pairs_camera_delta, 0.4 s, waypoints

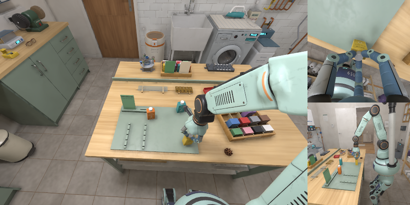R 185 162 603, 0 62 79, 100 7 -6, 16, tips 0 -16 146, 14 8 146, -14 8 146. Base. Camera 683, 0 -62 -78

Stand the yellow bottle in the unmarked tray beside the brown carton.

position x=+0 y=-4 z=-5 grip=-15 thumb thumb_x=+0 thumb_y=+9 thumb_z=-4 index index_x=-13 index_y=-7 index_z=-7 middle middle_x=+12 middle_y=-7 middle_z=-7 | base forward=+0 left=+0 turn_left=+0.0
